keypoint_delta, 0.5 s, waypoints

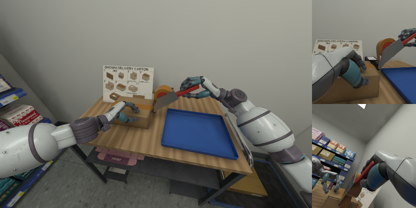R 151 288 476, -91 39 16, -36 -91 21, 17, tips 19 39 153, 30 75 154, 6 78 155. L -118 416 434, 65 68 34, -2 47 -88, 28, tips 21 -34 153, 30 -82 155, 6 -82 154. Base. Camera 536, 0 61 79, 100 0 0

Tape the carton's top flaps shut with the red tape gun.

R489529504488474503500498497t506527490i500482493m500490495 L499505502500499503500504495t500500500m500501500 B499500500
